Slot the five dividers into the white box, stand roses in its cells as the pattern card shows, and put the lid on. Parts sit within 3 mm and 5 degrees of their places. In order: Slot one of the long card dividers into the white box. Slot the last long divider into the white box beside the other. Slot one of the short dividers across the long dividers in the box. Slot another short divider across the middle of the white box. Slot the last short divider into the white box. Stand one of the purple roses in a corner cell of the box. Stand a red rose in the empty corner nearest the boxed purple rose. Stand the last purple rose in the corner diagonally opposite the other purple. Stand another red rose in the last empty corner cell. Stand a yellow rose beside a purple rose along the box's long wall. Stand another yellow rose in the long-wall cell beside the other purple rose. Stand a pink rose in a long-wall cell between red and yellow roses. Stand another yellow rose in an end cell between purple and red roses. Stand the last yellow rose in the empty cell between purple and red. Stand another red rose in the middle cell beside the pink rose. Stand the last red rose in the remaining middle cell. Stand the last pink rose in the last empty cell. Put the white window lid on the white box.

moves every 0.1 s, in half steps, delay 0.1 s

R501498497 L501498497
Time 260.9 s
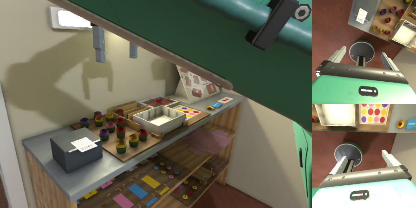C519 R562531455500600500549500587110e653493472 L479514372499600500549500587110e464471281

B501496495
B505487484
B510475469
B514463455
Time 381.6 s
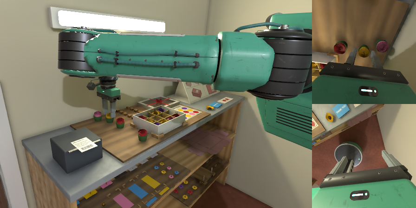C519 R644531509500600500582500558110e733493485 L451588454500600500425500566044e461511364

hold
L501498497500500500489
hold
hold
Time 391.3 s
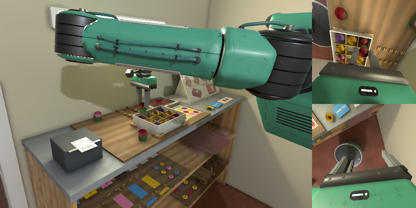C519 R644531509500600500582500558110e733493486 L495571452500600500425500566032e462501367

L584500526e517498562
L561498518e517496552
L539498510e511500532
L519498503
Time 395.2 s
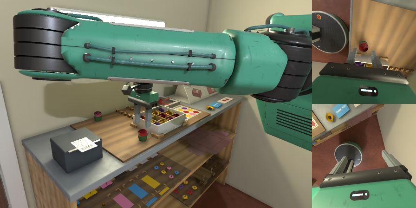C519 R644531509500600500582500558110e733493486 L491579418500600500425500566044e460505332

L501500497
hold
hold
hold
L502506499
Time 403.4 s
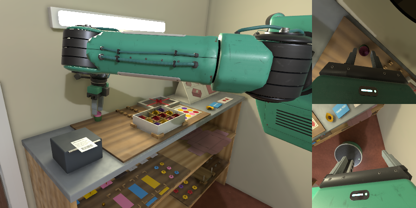C519 R644531509500600500582500558110e733494485 L437586457490599502520500598044e462510367

L502510499
hold
hold
L499498498500500500489
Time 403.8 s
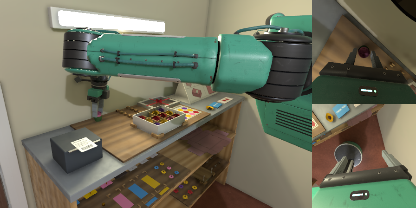C519 R644531509500600500582500558110e733494485 L437588457490599502520500598044e462511367

hold
L501498497
hold
hold
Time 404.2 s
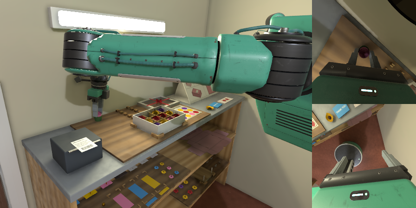C519 R644531509500600500582500558110e733494485 L437588457490599502520500598034e462511367

hold
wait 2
L499484498
L501468497
L510442498
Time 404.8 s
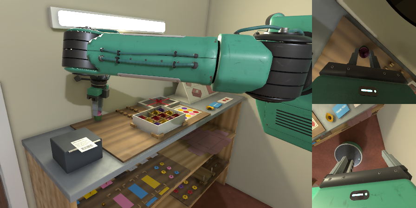C519 R644531509500600500582500558110e733494485 L437584457490599502520500598033e462510367

L523426499500502500500
L550438497500512500500
L578462496500524500500e499476487
L592482497500526500500
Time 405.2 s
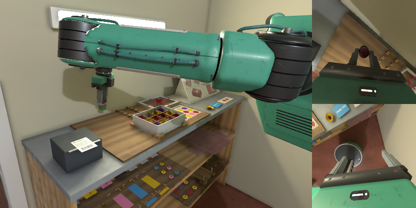C519 R644531509500600500582500558110e733494485 L447572457489599503529500596033e461503363

L598494497499526498500
L600500496499526498500
L598500497499526498500
L598500497499524498500
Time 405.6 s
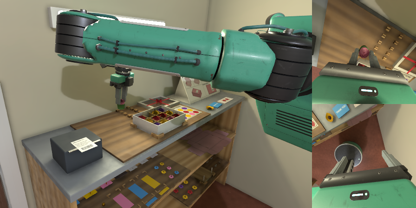C519 R644531509500600500582500558110e733494486 L472571457491599505549500587033e461502363

L598500497500524500500
L595500496502524499500e505494522
L586498495501522497500e506494526
L563498496499516498500e505498524
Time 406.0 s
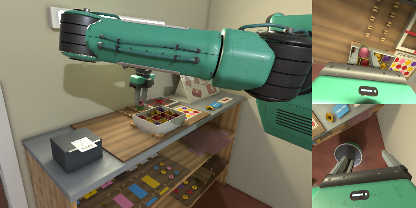C519 R644531509500600500582500558110e733493486 L490571456492599507562500578033e462501367

L540500497500510500500e504500516
L518500497500506500500
L506498498
hold
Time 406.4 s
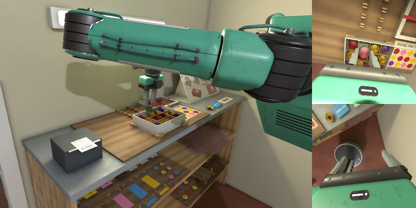C519 R644531509499600500582500558110e733494486 L495572456492599507567500575033e463501369

hold
hold
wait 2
L499514498
L499530498
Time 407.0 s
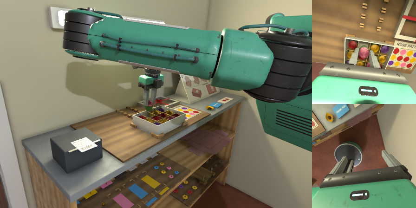C519 R644531509499600500582500558110e733494486 L495573456492599507566500575033e463501369

L501544497
L501550497
L499540498
L500526496
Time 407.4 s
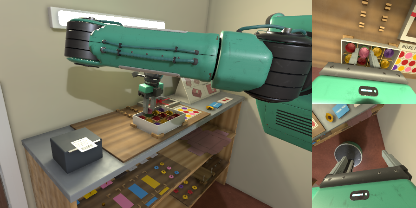C519 R644531509500600500582500558110e733494486 L495583457492599507566500575033e463506370

L500512496
hold
hold
L499498498502500499504
hold
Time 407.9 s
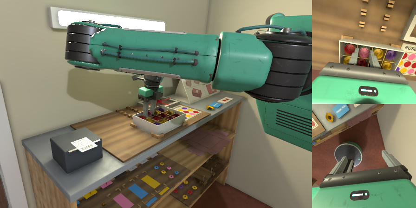C519 R644531509499600500582500558110e733494486 L495584456492599507566500575033e463507370

hold
hold
L502492499
L501480502
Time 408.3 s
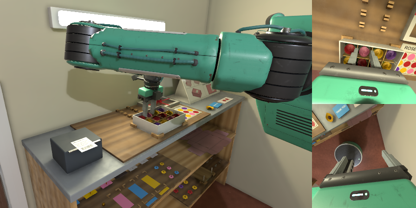C519 R644531509500600500582500558110e733494486 L495584456492599507566500575037e463507370

L503466518
L509458544497500499500
L513464568497498497523e524480570
L516482586497498497500e532490584
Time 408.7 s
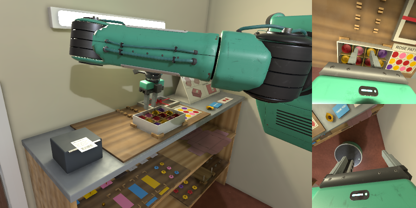C519 R644531509500600500582500558110e733494486 L497576466493600506566500575049e465503378

L516494593497500497500
L519498594498500496500
L518500592498500496500
L518500592
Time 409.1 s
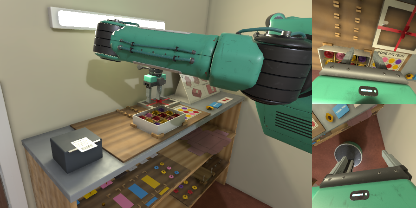C519 R644531509500600500582500558110e733495486 L501576490497600503566500575060e475505398

L517498595499500498500
L517498595498500496500
L516500591
L516500586499500498500
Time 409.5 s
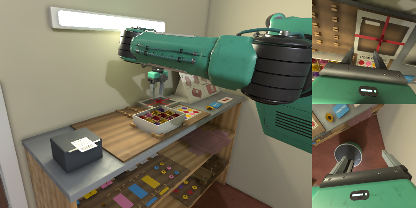C519 R644532509500600500582500558110e733495486 L505576508499600501566500575060e489509416

L512500571499500498500
L508498546
L504498524
hold
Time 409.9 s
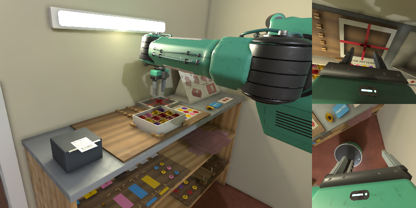C519 R644532509499600500582500558110e733495486 L507576520500600500566500575060e502511427

L497498499500500500500
hold
hold
hold
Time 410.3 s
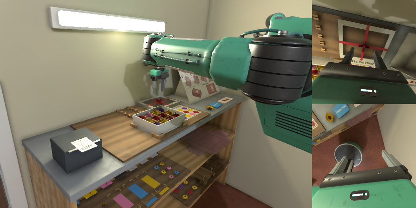C519 R644531509499600500582500558110e733495486 L507576521500600500566500575060e503512428

L500498496
hold
hold
Re499490503 L505498481500500500462
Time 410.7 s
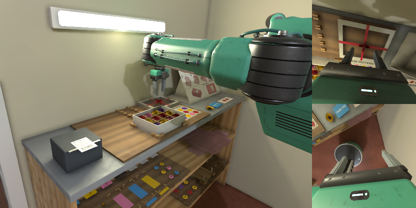C519 R644531509499600500582500558110e733495486 L507576520500600500566500575060e503512427

L511498463
L518498434
L528500411
L531496401
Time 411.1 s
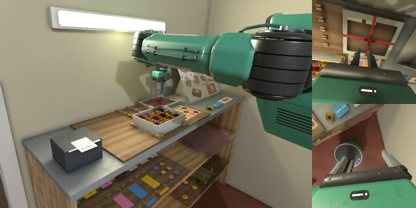C519 R644532509500600500582500558110e733494486 L511576508500600500566500575022e490508417

L531496397
L533498396
L533498396
L533498396
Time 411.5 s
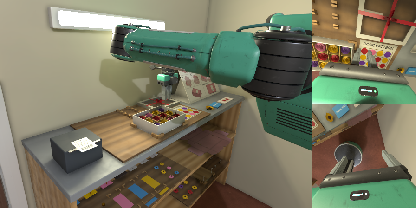C519 R644532509499600500582501558110e733494486 L518576485500600501566500575022e478505403

L533498396e468488448
Re496494502 L532498398e471488449
L530498405e475494454
L522498428
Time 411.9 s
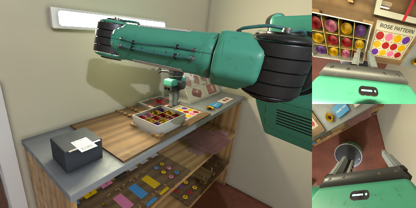C519 R644531509499600500582500558110e733493485 L526576462500600501566500575022e471503391

L513500453
L506498478
hold
L501498497
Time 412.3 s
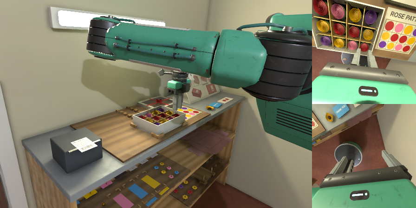C519 R644532509500600500582500558110e733493485 L528576458500600500566500575022e469503388

hold
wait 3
L499512498
L499526498
L499530498
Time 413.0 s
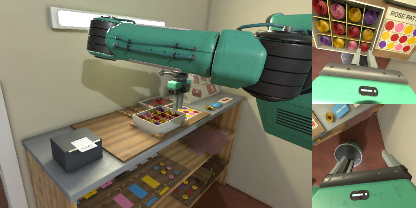C519 R644531509499600500582500558110e733493485 L528579458500600500566500575022e469505388

L499526498
L501518497
L502510499
L501504502
